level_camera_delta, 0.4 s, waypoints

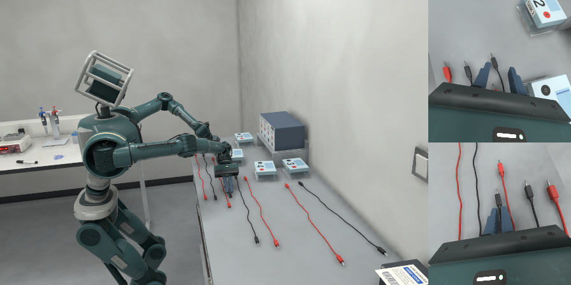R 20 749 1409, 9 70 -71, -99 -1 -12, 9. L -44 712 1858, 28 71 64, 92 -1 -39, 39. Base. Camera 765, -2 34 94, 100 6 0

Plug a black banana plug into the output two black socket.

R503503475501500500513 L499533526500503501500
